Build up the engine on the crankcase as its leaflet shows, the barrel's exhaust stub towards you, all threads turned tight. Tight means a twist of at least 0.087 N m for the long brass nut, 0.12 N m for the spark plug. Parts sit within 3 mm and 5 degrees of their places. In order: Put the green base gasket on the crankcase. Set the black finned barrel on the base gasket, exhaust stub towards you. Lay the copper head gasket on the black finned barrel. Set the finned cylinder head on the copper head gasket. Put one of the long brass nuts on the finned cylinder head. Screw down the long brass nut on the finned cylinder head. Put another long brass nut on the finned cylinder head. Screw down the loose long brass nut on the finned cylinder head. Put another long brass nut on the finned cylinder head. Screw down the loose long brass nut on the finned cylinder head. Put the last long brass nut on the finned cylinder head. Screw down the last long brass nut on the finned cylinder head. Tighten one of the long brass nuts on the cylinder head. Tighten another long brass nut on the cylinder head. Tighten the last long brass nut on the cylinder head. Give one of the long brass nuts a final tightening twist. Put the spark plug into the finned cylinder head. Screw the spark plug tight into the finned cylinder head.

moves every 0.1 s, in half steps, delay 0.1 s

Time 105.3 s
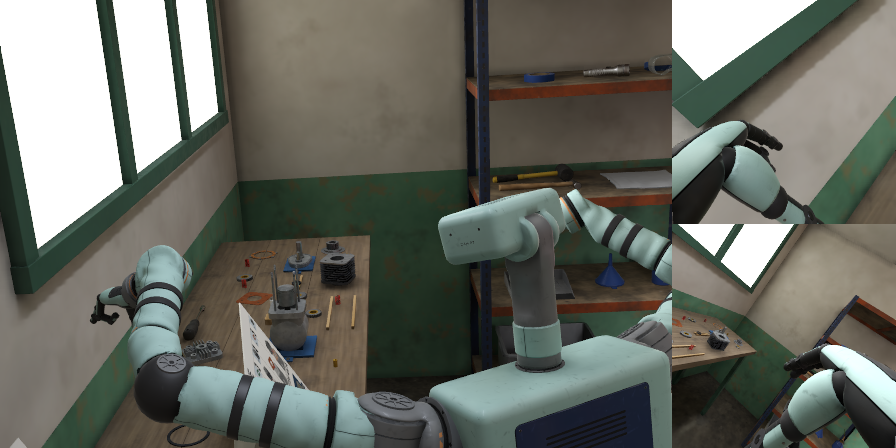C517 R598642675471585544490452587081t513490603i518589604m503590605e664643588 L391642575476594526591531471056t513508604i513415605m505463563e437626484

L479562478491494490500t500487489i500514487
L473578471490494487500t500488487i500510489
L472584469490494487500t500489490i500510494
L472586469489492489500t500489495i500503498
L473586471489492489500t500496498i501505500
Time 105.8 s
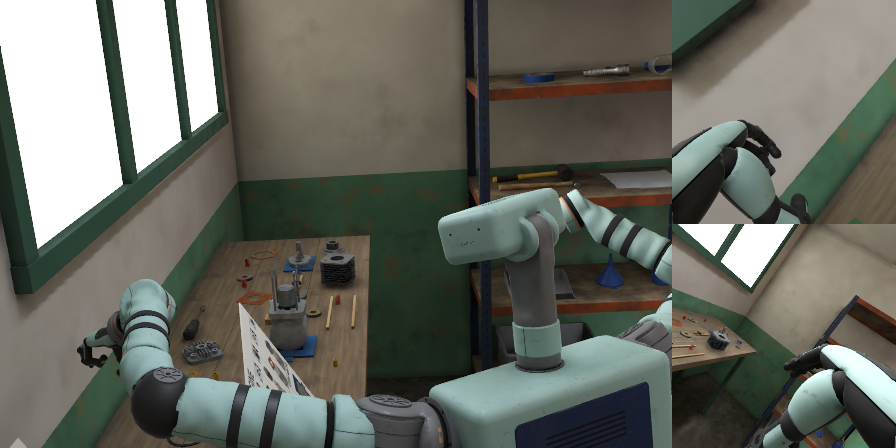C517 R598642675471585544490452587081t513490603i518589604m503590605e664643588 L385662568485597517595519474027t513489592i513435591m505463563e436630482

L474586474489494489500t500495499
L476588475489496491500t500499499i500503499m500500499
L478588475491496492500t500491498i501509497m500500497
L482588477491494492500t501499500i500501500m499500500
L483588478492494492500t501496500i501506499m500500499
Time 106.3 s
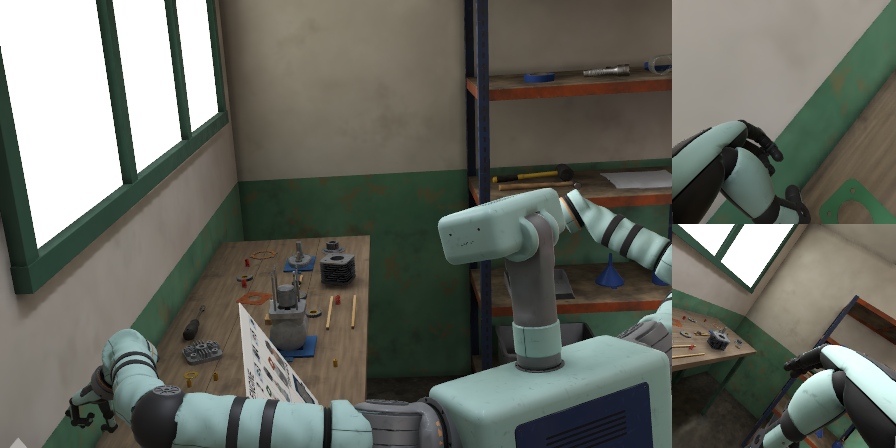C517 R598642675471585544490452587081t513490603i518589604m503590605e664643588 L378688561494600506597507478016t513481589i514441590m505463561e435638484

L486586483492496492500t500503501i499496502m500500502
L488570486493496495500t500502501m500500501
L493546491496498498500m500500501
L498522495498500499500
L500506496
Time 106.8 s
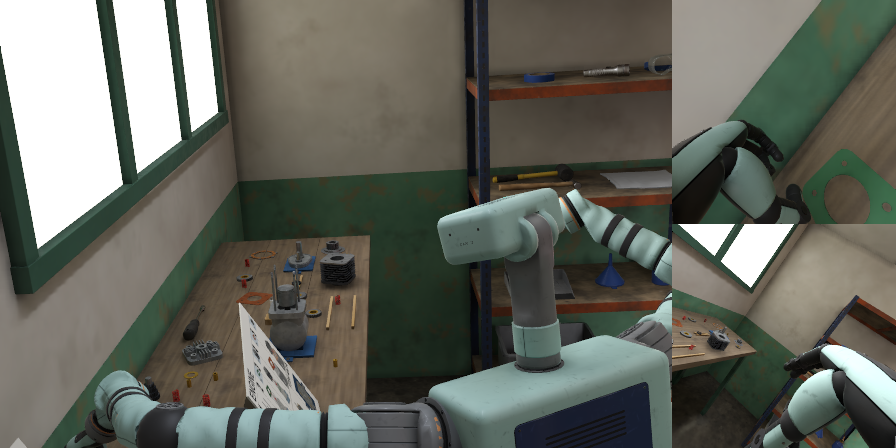C517 R598642675471585544490452587081t513490603i518589604m503590605e664643588 L374707557500600500598500481019t514482591i514439592m505463562e434647488

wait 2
L503496499
hold
L501498498
L498510504
L495524511
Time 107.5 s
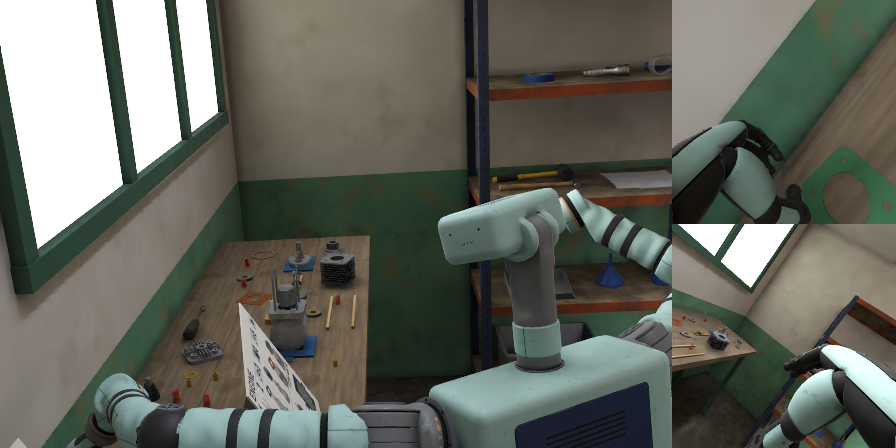C517 R598642675471585544490452587081t513490603i518589604m503590605e665643588 L374708557500600500598500481019t514483591i514438592m505463562e434647489

L493538517
L491546520
L494546515
L497540507
L499530502
